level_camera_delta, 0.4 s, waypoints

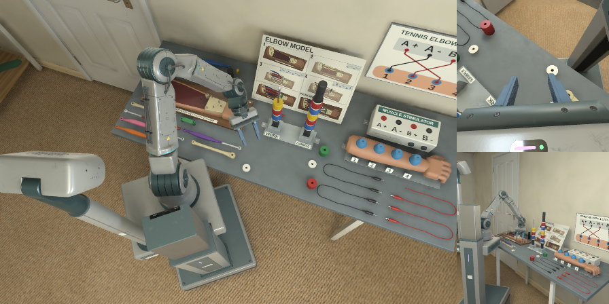R 0 1204 560, 29 71 -64, -92 1 -40, 52. Base. Camera 1324, -7 92 39, 100 8 0

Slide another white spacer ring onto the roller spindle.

R476559424499523500500 B500500500
